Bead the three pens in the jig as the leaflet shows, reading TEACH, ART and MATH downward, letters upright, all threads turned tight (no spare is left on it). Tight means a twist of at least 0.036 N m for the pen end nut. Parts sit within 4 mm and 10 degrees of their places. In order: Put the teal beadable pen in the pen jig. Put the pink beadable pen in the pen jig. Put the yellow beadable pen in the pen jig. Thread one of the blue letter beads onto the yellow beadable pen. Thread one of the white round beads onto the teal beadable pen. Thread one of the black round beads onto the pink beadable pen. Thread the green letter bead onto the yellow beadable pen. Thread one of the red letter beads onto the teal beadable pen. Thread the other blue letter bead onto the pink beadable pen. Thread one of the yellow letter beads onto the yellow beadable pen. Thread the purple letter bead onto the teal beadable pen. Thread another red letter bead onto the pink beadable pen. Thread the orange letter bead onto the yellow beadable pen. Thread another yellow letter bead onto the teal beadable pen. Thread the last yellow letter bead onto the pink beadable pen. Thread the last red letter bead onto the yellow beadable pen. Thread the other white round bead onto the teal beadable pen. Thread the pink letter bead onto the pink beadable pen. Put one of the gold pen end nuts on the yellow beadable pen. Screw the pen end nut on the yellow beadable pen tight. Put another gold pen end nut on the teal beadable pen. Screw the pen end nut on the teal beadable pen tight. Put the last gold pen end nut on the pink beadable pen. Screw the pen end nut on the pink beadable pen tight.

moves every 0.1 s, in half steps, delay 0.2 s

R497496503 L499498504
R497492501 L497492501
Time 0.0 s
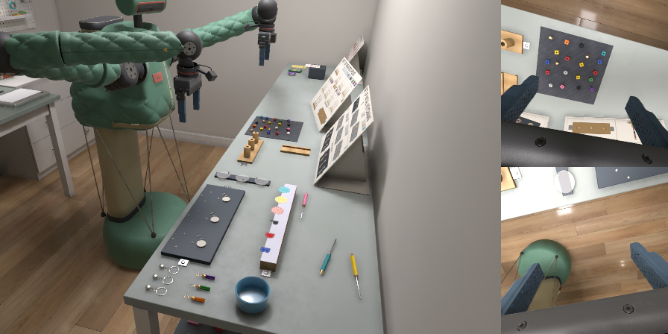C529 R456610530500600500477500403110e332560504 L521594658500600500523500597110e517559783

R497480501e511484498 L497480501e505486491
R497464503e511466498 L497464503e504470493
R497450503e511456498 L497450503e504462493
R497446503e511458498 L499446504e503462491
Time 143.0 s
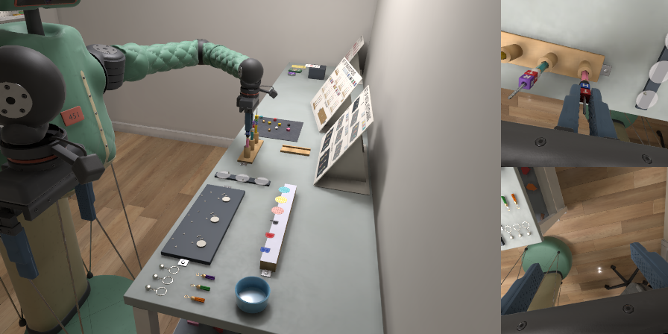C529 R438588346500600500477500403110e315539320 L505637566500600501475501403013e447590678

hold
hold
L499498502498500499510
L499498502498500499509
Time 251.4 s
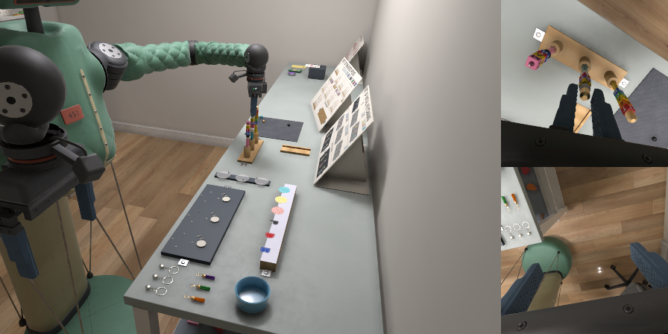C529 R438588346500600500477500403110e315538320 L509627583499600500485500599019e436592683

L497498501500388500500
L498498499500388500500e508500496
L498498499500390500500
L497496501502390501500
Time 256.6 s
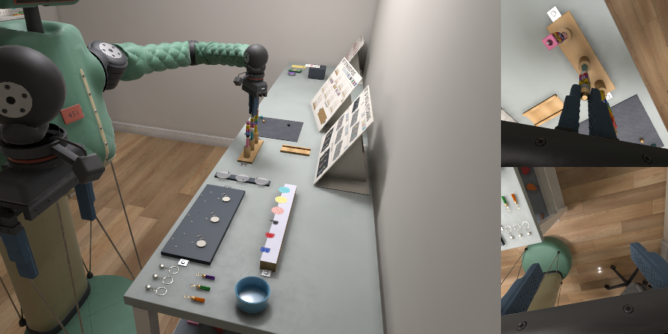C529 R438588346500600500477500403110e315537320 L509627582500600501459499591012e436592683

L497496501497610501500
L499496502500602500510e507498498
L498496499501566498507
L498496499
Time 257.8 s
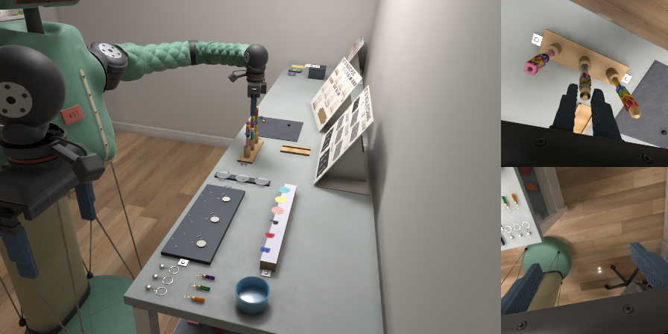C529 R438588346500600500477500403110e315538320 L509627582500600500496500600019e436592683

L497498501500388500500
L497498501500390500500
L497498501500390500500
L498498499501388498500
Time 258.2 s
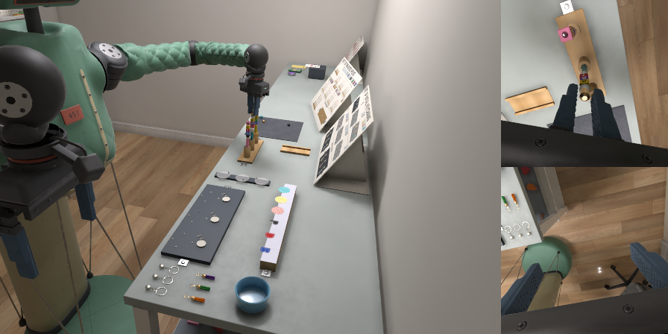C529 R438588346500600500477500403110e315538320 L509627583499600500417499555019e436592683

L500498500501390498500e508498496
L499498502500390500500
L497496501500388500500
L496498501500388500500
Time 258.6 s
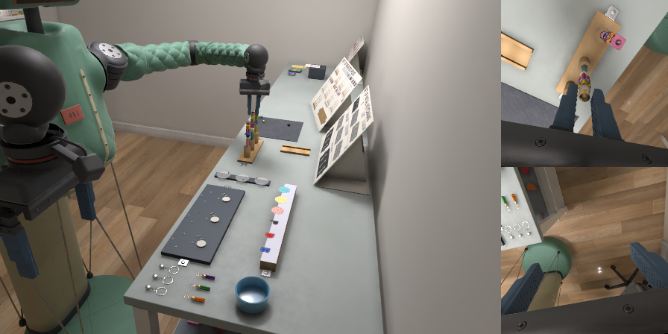C529 R438588346500600500477500403110e315538320 L509627582500600500403500475019e436592683

L497498501500388500500
L499498502500388500500
L499498502501392498500
L497498501501388498500
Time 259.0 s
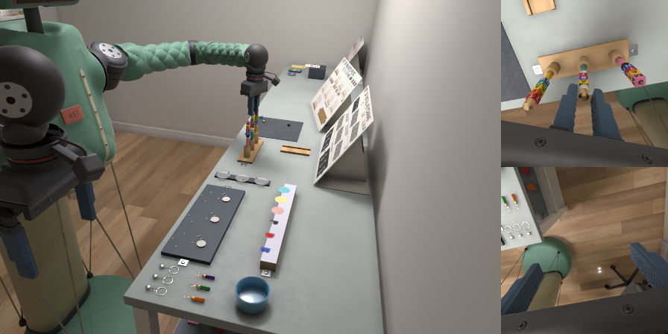C529 R438588346500600500477500403110e315538320 L509627582499600500445499417019e436592683

L497498501500388500500
L497498501500390500500
L497498501500390500500e508502494
L498498499500388500500
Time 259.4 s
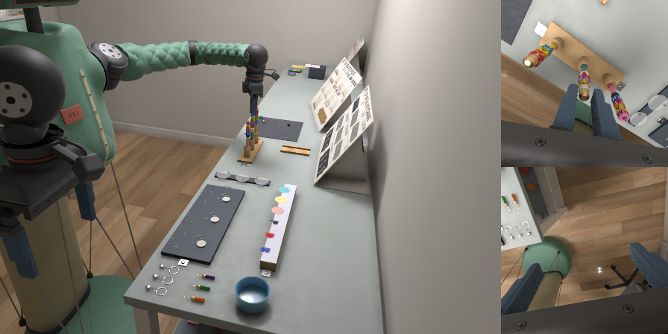C529 R438588346500600500477500403110e315538320 L509627583500600500524500403019e436592683

L497496501500388500500
L497498501500388500500
L497498501500390500500
L497498501500396500500
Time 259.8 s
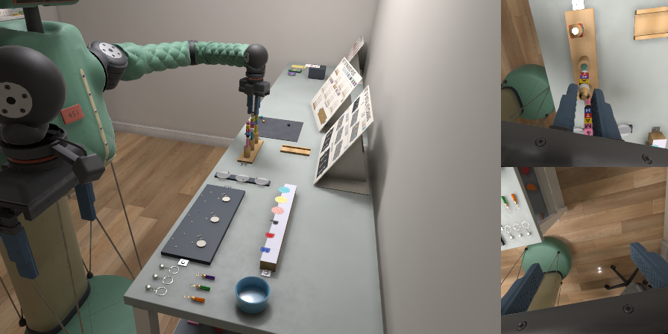C529 R438588346500600500477500403110e315537320 L509627583500600500593500463019e436592683

L499496502500436500500
L500496500500476500500
L498498499
hold
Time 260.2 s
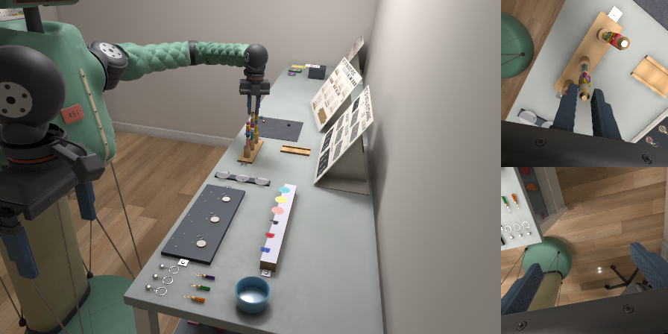C529 R438588346500600500477500403110e315537320 L509627582500600500599500512019e436592683

L497498501500502500494
hold
L497498501500500500495
hold
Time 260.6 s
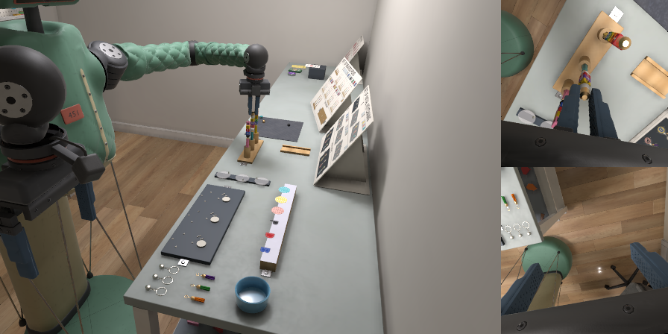C529 R438588346500600500477500403110e315537320 L509627582500600500599500512013e436592683

L497498501500508500500
L499498502500546500500e508500496
L499498502500588500500
L497498501500606500500
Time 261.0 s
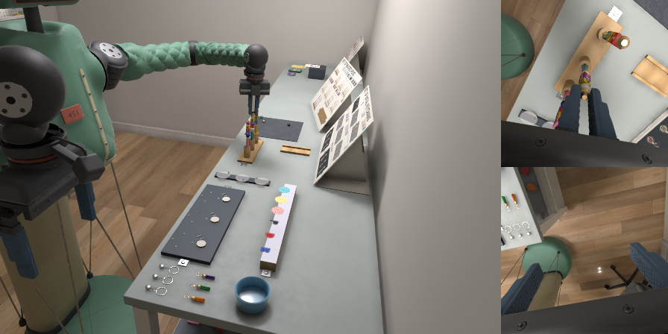C529 R438588346500600500477500403110e315537320 L509627582500600500600500497012e436592683

L497498501498608499500
L497498501498610499500
L497498501500610500500
L498498499500610500500
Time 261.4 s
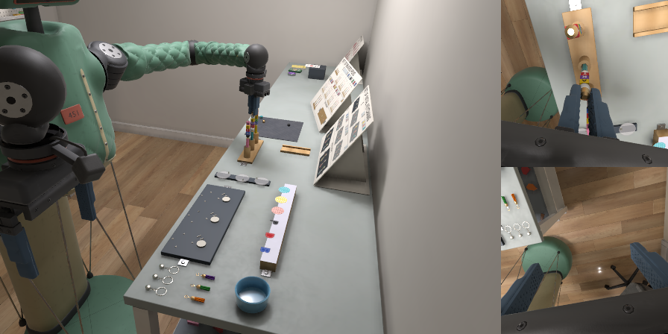C529 R438588346500600500477500403110e315537320 L509627583500600500574500432012e436592683

L500498500500610500500
L499496502498612499500e505498498
L497496501498608499500
L497498501498610499500
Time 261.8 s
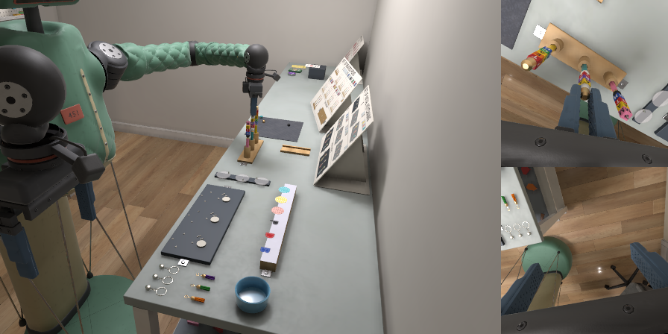C529 R438588346500600500477500403110e315538320 L509627583499600500489500401012e436592683

L497498501500612500500
L498498499500612500500
L498498499498614499500
L497498501498614499500
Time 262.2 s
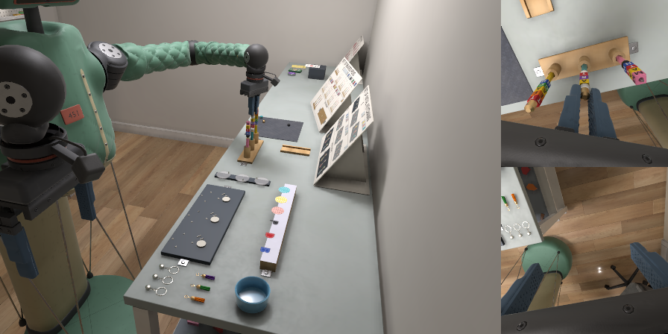C529 R438588346500600500477500403110e315538320 L509627582499600500419500441012e436592683

L497498501500612500500
L497498501500610500500e508500496
L499498502500612500500
L499496502500610500500
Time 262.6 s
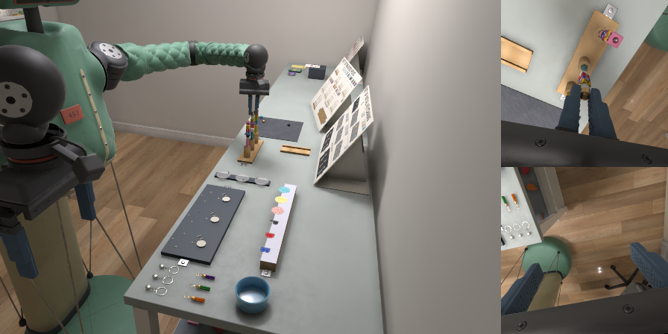C529 R438588346500600500477500403110e315538320 L509627582500600500402500521012e436592683

L498496499500610500500
L498496499498612499500
L497498501498614499500
L497498501500612500500
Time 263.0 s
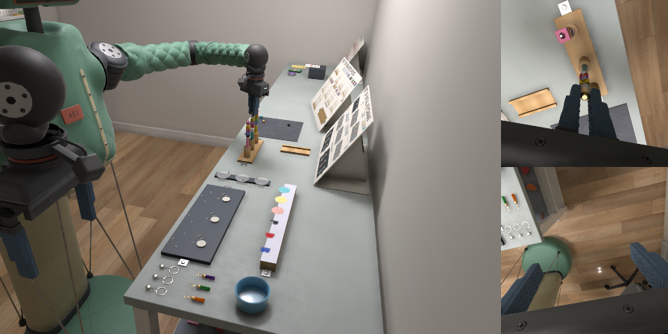C529 R438588346500600500477500403110e315538320 L509627582500600500450500587012e436592683

L497498501500610500500
L497498501500610500500
L497498501500602500510
L498498499500562500507
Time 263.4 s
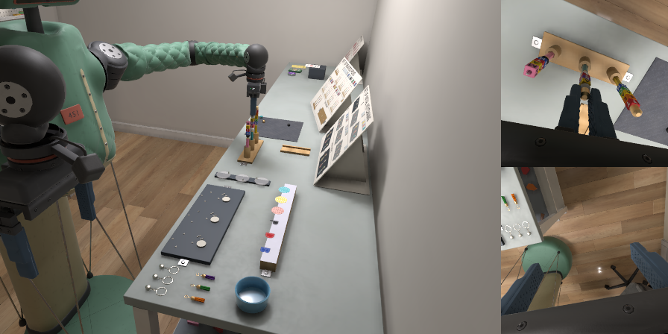C529 R438588346500600500477500403110e315537320 L509627583500600500532500595012e436592683

L500498500500524500500e510498495
hold
L497496501500492500500
L497498503500454500500
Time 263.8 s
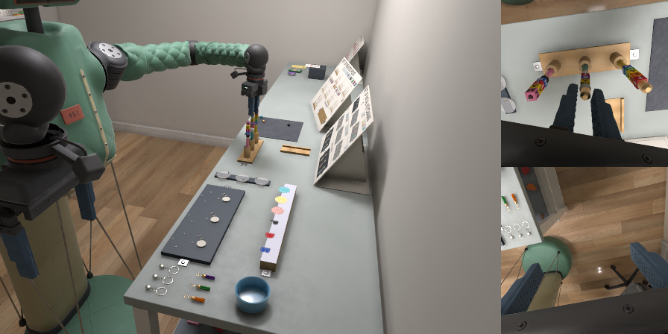C529 R438588346500600500477500403110e315538320 L509627582500600500557500582019e436592683

L497498503500412500500
L497498501500394500500
L498498499500390500500
L498498499500388500500
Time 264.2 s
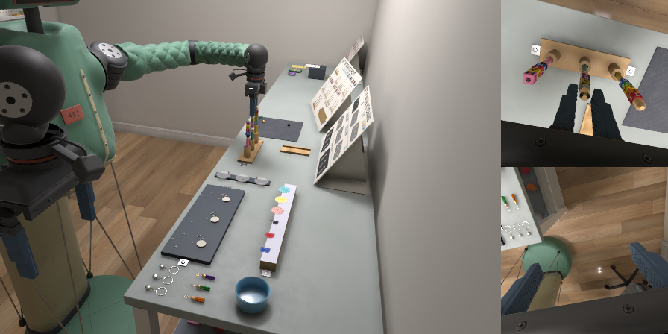C529 R438588346500600500477500403110e315538320 L509627583499600500516500599019e436592683

L499498502501390498500
L499496502501390498500
L497496501500390500500
L497498501500390500500
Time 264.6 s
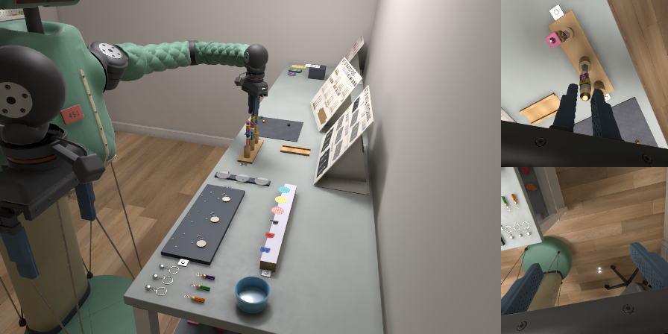C529 R438588346500600500477500403110e315538320 L509627583500600500437500578019e436592683

L497500501500386500500
L497498501500388500500e504500499
L497498501500390500500
L497496501500388500500
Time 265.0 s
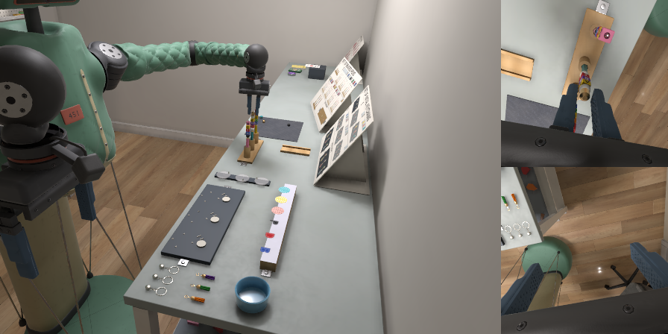C529 R438588346500600500477500403110e315538320 L509627582500600500400500506019e436592683

L498498499500388500500
L498498499500390500500
L497498501500388500500
L499498502501390498500
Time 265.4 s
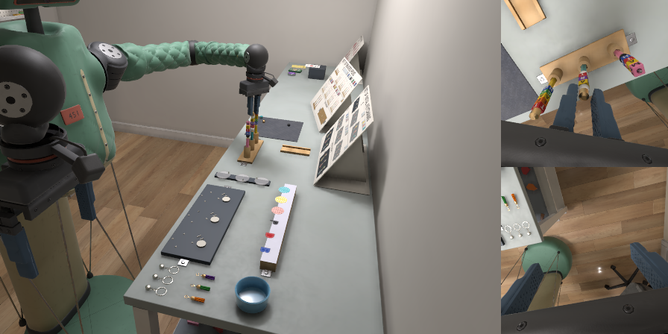C529 R438588346500600500477500403110e315538320 L509627582499600500437499422019e436592683

L499498502501398498500
L497498501500434500500
hold
L497498501500496500500
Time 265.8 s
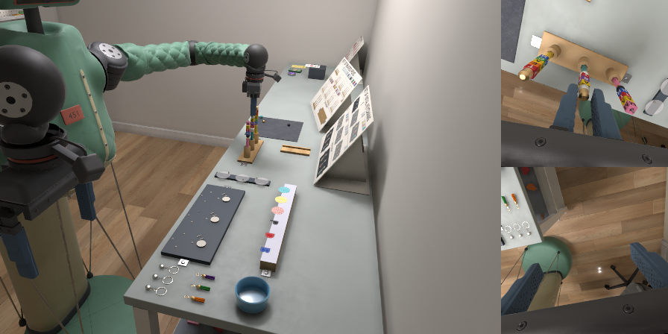C529 R438588346500600500477500403110e315538320 L509627583500600500500500400019e436592683

hold
hold
L497498501500502500494
hold
L498498499500500500500
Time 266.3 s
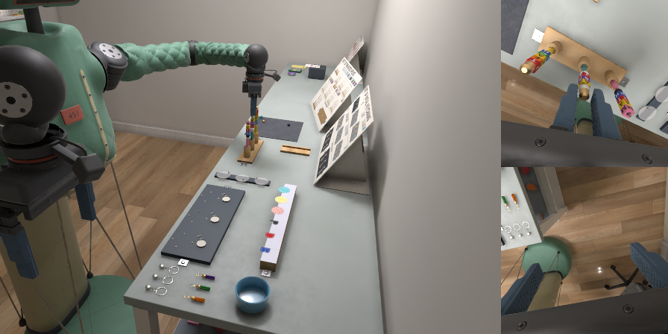C529 R438588346500600500477500403110e315538320 L509627583500600500502500400019e436592683

L498498499500500500496
hold
L499496502500500500496
L497496501500506500500
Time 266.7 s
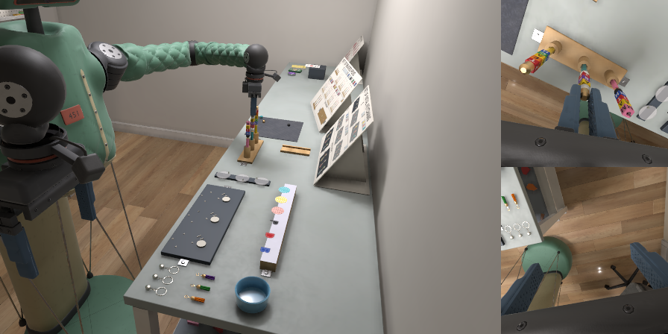C529 R438588346500600500477500403110e315538320 L509627582500600500501500400012e436593683

L497498501500544500500e504496499
L497498501500584500500
L499496502500602500500
L497498501500604500500
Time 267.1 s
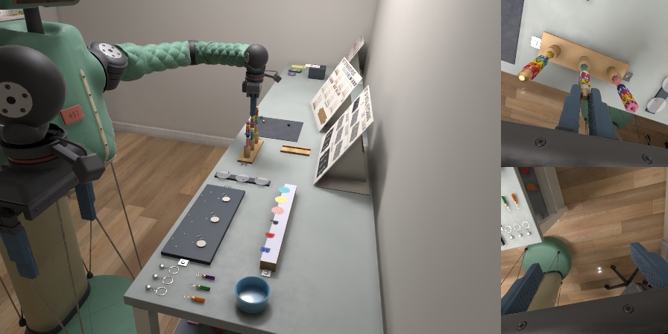C529 R438588346500600500477500403110e315538320 L509627582500600500479500402012e436592683

L497498501498604499500
L497498501498606499500
L499498502500604500500
L500498500500606500500
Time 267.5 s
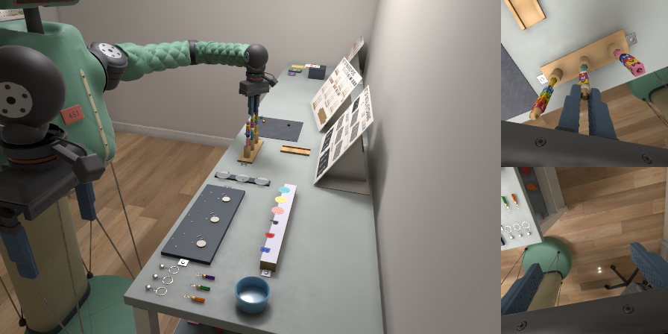C529 R438588346500600500477500403110e315538320 L509627583500600500416500446012e436592683

L498498499500604500500
L497498501498606499500
L497498501498606499500
L497498501500606500500
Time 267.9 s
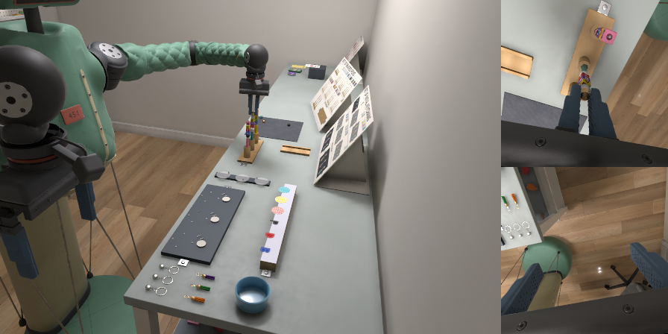C529 R438588346500600500477500403110e315538320 L509627583499600500405499531012e436592683

L498496499500604500500e510500495
L498496499498606499500
L499496502498608499500
L497498501500604500500
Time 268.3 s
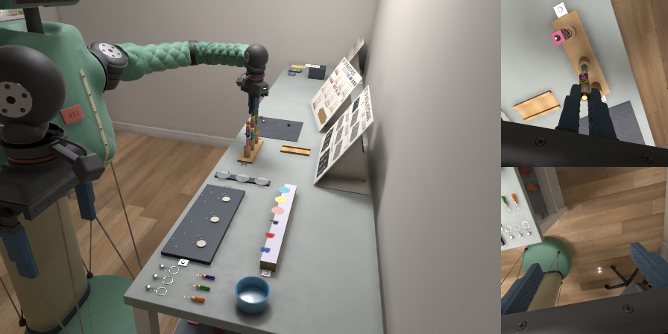C529 R438588346500600500477500403110e315538320 L509627582499600500447499585012e436592683

L497498501500590500500
L498498499500574500500
L498498499500556500500
L497498501500540500500
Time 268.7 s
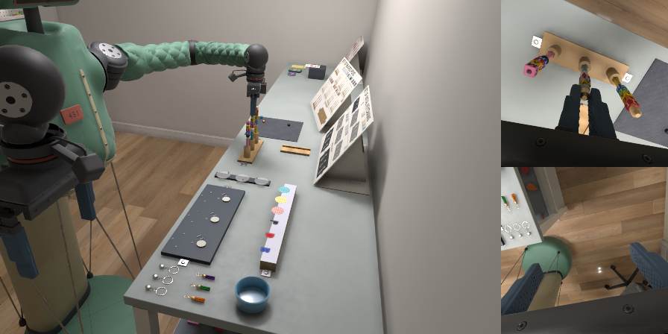C529 R438588346500600500477500403110e315538320 L509627583499600500522500597012e436592683

L497498501498522499500
hold
hold
L498498499500478500500
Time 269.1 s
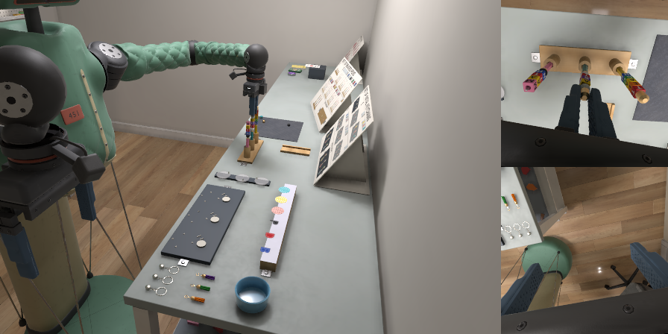C529 R438588346500600500477500403110e315538320 L509627583500600500540500592012e436592683

L498498499500456500500
L497498501500450500500
L497496501500452500500
L497496501500472500500
